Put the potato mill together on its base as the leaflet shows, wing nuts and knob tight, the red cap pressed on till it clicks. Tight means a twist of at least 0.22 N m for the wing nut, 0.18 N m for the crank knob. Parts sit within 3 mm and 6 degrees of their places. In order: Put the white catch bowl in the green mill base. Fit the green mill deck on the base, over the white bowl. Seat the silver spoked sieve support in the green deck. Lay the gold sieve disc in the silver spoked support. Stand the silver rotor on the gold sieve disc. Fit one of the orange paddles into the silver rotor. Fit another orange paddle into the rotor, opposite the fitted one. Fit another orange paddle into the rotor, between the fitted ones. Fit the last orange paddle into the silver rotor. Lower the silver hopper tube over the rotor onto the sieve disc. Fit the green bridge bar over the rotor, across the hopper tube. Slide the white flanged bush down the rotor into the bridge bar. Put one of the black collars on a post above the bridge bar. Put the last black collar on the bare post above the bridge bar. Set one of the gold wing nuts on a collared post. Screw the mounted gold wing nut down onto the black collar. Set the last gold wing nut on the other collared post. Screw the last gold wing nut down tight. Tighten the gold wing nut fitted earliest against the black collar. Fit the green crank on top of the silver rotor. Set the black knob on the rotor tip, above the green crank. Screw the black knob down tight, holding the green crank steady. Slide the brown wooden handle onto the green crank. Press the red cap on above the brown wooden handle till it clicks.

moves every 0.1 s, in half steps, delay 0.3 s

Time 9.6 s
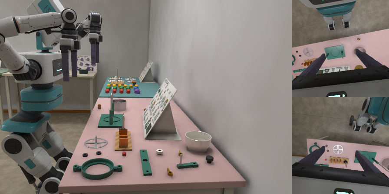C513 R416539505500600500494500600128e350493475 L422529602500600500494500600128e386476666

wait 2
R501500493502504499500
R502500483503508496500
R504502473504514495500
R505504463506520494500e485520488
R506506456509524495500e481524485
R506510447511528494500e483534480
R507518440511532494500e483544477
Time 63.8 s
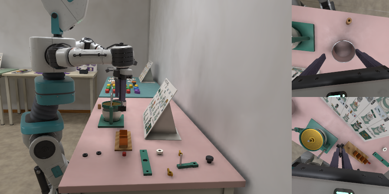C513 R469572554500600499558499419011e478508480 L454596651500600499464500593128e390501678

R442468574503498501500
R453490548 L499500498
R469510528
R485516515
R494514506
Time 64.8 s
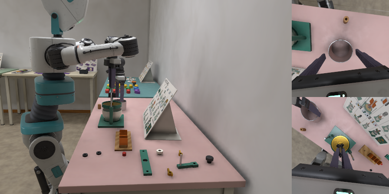C513 R451563584500600500559500419011e480501515 L454597653500600500464500593128e389502678

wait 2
R500502500
R498506501
R498508501
R498508501
R500510500
R500510500
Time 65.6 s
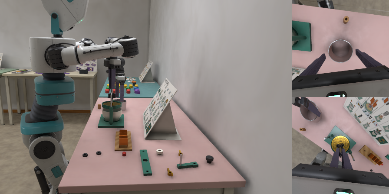C513 R451564584500600500559500419011e480501515 L454597653500600500464500593128e389502678

R500510500
R500510500
R500510500
R500508500
R500508500
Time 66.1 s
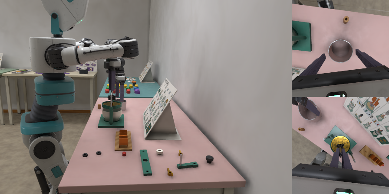C513 R450567584500600500559500419011e481503515 L454597653500600500464500593128e389502678

R500510500
R500510500
R500510500
R500506500
R500502500
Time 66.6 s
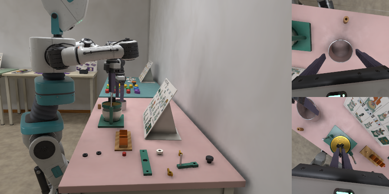C513 R450570584500600500559500419011e481504515 L454597653500600500464500593128e389502678

hold
hold
R500500500497500499515
hold
R500500500500500500500
hold
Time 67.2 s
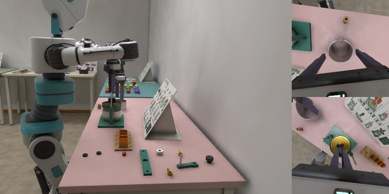C513 R450571584500600500559500419011e481505515 L454597653500600500464500593128e389502678

hold
hold
hold
hold
hold
hold
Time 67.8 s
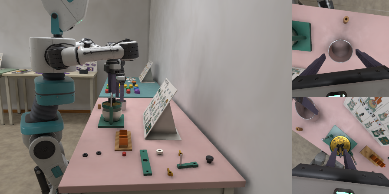C513 R450571584500600499559500419026e481505515 L454597653500600500464500593128e389502678

R500488500
R500464500
R500444500
R500432500
R504436491500502500500
R511452474500504500500
R521476450500510500500
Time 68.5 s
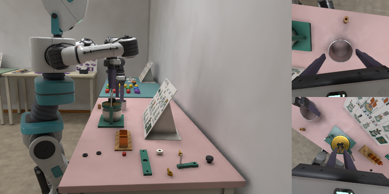C513 R451562584500600500559500419026e480501515 L454597653500600500464500593128e389502678

R532500427500514500500
R537524411500518500494
R539544403498524501500e494526390
R540558400498526501500
R537566403500526500500
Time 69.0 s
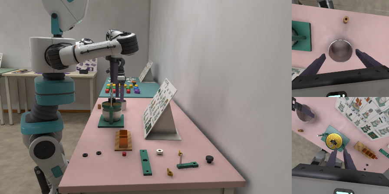C513 R456554571500600500552500414026e480498503 L454597653500600500464500593128e389502678

R535570404500526500500
R535570404497526499500
R536572406497526499500
R535572407499524498500
R533572412499518498500
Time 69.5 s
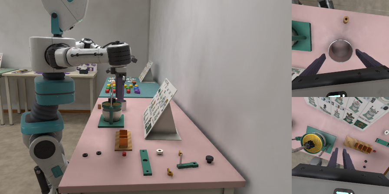C513 R467572544499600501529501404020e475508471 L454597653500600500464500593128e389502678

R530572423499514498500
R522564443500510500500
R512552467
R506536486
R503522494499500498500
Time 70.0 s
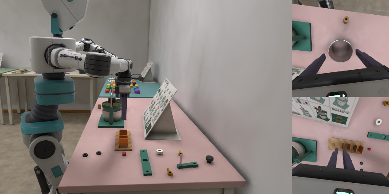C513 R476592521500600500511500401020e459516449 L454597653500600500464500593128e389502678

R501514497
hold
R501502502
hold
hold
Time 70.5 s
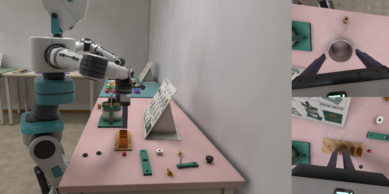C513 R477600517500600500510500400020e456518446 L454597653500600500464500593128e389502678

hold
R499520503
R497538504
R497536504
R499524503500498500480
R500512500
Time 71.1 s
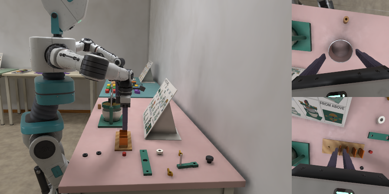C513 R477603518500600500510500400020e457519447 L454597653500600500464500593128e389502678

R500506500500500500500
hold
hold
hold
hold
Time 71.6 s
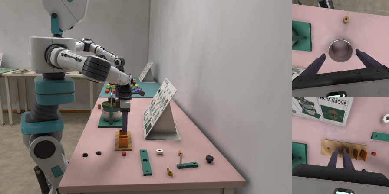C513 R477608518500600500511500401008e458520448 L454597653500600500464500593128e389502678

hold
R500496500
R500480500
R499464503
R498452510e504480500
R499444519e509484509
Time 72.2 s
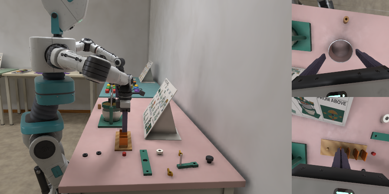C513 R477607518500600500510500401003e458520448 L454597653500600500464500593128e389502678

R496440543e529492530
R489442569e551486550
R486444589
R483446597
R483448601
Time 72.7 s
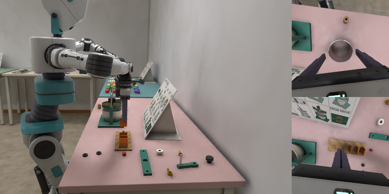C513 R476592525500600500510500401003e460517450 L454597653500600500464500593128e389502678

R486448602
R487450604
R486454607
R478456604e522470606
R471458599
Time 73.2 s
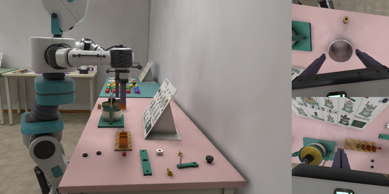C513 R472579550500600499510499401003e477512475 L454597653500600500464500593128e389502678

R464466587
R463476571
R471494547
R481510528
R491514514
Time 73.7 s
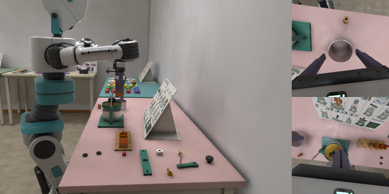C513 R464566579500600499510499401003e482505505 L454597653500600500464500593128e389502678

R496512505
R498508501
R500506500
hold
hold
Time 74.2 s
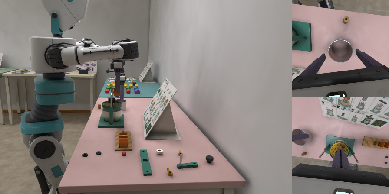C513 R460568585500600500510500401003e481505513 L454597653500600500464500593128e389502678

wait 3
R501502502
R503506501
R503510501
R503510501
R502510499
R500510500
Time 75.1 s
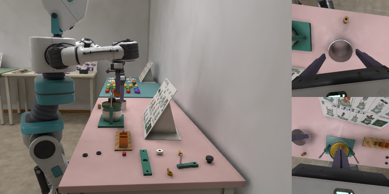C513 R460569585500600500510500401003e481505513 L454597653500600500464500593128e389502678

R500510500
R500510500
R500510500
R500512500
R500512500
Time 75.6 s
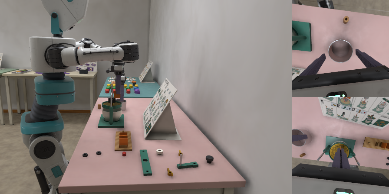C513 R460572585500600500510500401003e481507513 L454597653500600500464500593128e389502678

R500510500
R500510500
R500510500
R500510500
R500512500
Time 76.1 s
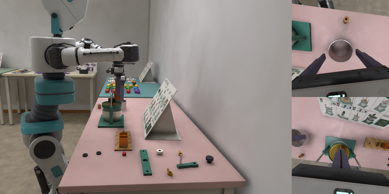C513 R460575585500600500510500401003e482508513 L454597653500600500464500593128e389502678

R500512500
R500510500
R500510500
R500510500
R500510500
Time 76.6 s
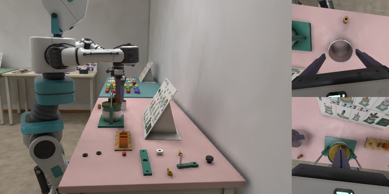C513 R460578585500600500510500401003e482510513 L454597653500600500464500593128e389502678

R498510501
R498508501
hold
hold
hold
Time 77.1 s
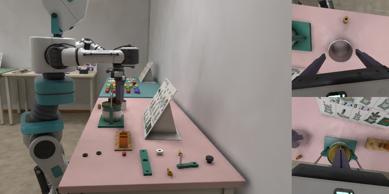C513 R460581585500600500510500401003e482511513 L454597653500600500464500593128e389502678

R499500498500500500515
hold
hold
hold
hold
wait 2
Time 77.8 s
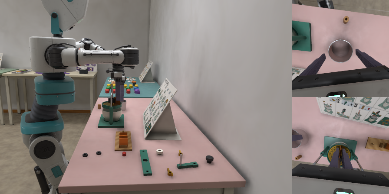C513 R460582585500600500510500401018e482512513 L454597653500600500464500593128e389502678

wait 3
R500488500
R502466499
R503456489
R505464475
R508482451
R514502427
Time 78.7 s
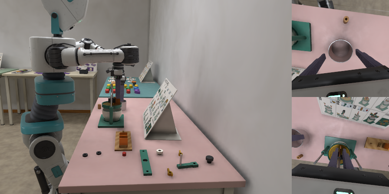C513 R460577585500600500510500401018e482510513 L454597653500600500464500593128e389502678

R518516409500500500503
R519524395e486510388
R522528387e474510378
R521528385
R522532387
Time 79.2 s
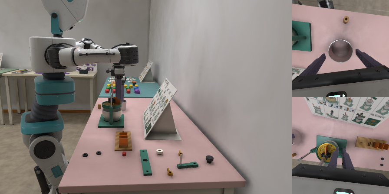C513 R464576566500600501510501401018e482509496 L454597653500600500464500593128e389502678

R522536387
R520536388
R520536388498502501500
R520538397
R518542409
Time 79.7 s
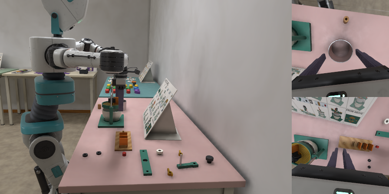C513 R470585534500600501511501401021e470514462 L454597653500600500464500593128e389502678

R513540434
R507536462
R504530482
R503520492
R501512497
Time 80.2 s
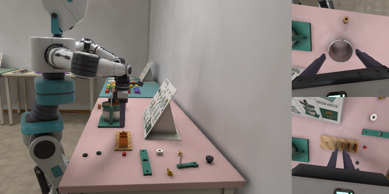C513 R475596511500600501510501400021e450516441 L454597653500600500464500593128e389502678

R501506497
R500502500
hold
hold
R500500500
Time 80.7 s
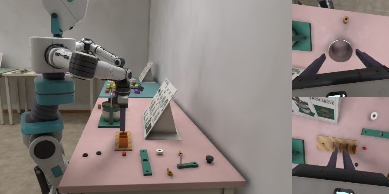C513 R475600509500600500510500400021e448517440 L454597653500600500464500593128e389502678

hold
hold
R499520498
R499538498
R500536500
R500524500500498500479
R500514500
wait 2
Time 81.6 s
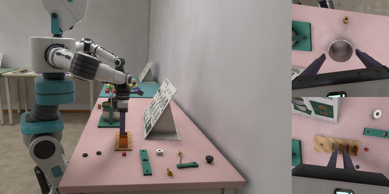C513 R475606509500600500510500400021e449518441 L454597653500600500464500593128e389502678

hold
hold
hold
R500500500
R500498500
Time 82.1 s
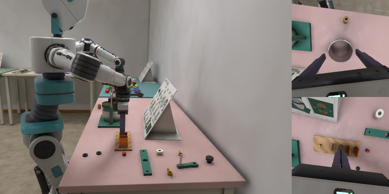C513 R475608509500600500511500401003e450518441 L454597653500600500464500593128e389502678

R500482500
R498464501
R495450507
R490444519
R479442542
R466444568e552492538
R456448584e569486558 Le500500500
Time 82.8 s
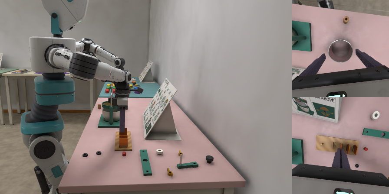C513 R474601510500600500511500401003e449517440 L454597653500600500464500593128e389502678

R453452590
R449452592
R445452592
R438456589e562470605
R432460586
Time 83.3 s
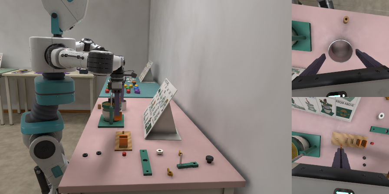C513 R465585528500600500511500401003e463514453 L454597653500600500464500593128e389502678

R428462586
R430464587
R447464593
R469464600
R492474597
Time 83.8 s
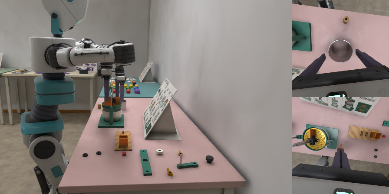C513 R447573553500600499511499401003e480507485 L454597653500600500464500593128e389502678

R509486586
R516502560
R513514534
R508516516
R505512509
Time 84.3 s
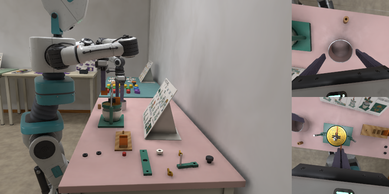C513 R440565578500600499511499401003e480501515 L454597653500600500464500593128e389502678

R502508504
R501506502
hold
hold
hold
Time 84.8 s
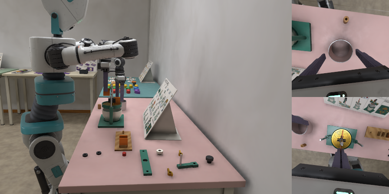C513 R441568583500600500511500401003e480503518 L454597653500600500464500593128e389502678

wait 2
R500502500
R499506498
R499510498
R499512498
R499510498499498498500
R500510500
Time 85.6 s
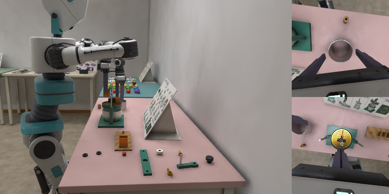C513 R441570583500600500511500401003e480503518 L454597653500600500464500593128e389502678

R500510500500500500500
R500510500
R500512500
R500512500
R500510500
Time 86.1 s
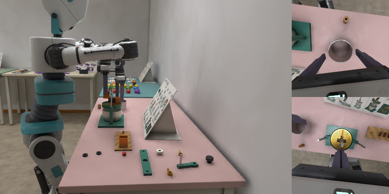C513 R441573583500600500511500401003e480505519 L454597653500600500464500593128e389502678

R500510500
R500510500
R500510500
R500510500
R500510500
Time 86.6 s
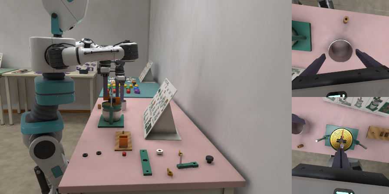C513 R441575583500600500511500401003e481506519 L454597653500600500464500593128e389502678

R500510500
R500512500
R500512500
R501510502
R503510501
